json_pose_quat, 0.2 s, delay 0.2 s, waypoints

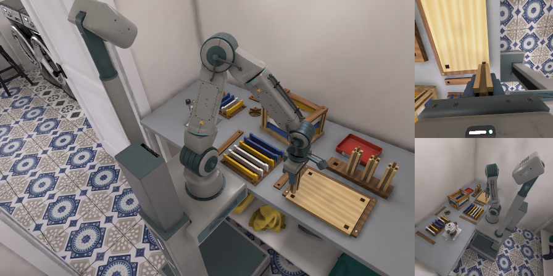R 264 -274 134, 1 0 -100, -100 -4 -1, 30. Base. Camera -329 -557 975, 45 57 -69, 70 -71 -13
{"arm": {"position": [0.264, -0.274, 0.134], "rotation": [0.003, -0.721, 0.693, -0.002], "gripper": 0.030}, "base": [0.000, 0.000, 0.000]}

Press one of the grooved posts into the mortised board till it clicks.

{"arm": {"position": [0.264, -0.275, 0.115], "gripper": 0.000}}
